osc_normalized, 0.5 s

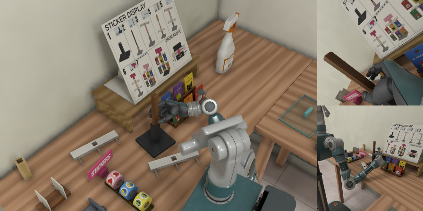R 439 -310 154, 31 94 -11, 95 -31 -1, 37, tips 15 21 125, 24 73 126, 6 73 126, -10 41 64, -21 39 59. Base. Camera -73 495 1209, 37 -59 -72, -85 -52 -1

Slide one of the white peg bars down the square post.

[-0.113, -0.223, 0.058, 0.000, 0.000, 0.000, 0.23, 0.000, 0.000, 0.000, 0.000, 0.000, 0.000, 0.000, 0.000, 0.000, 0.000, -0.007, 0.009, 0.000, 0.000, 0.000, 0.000, 0.000, 0.000]
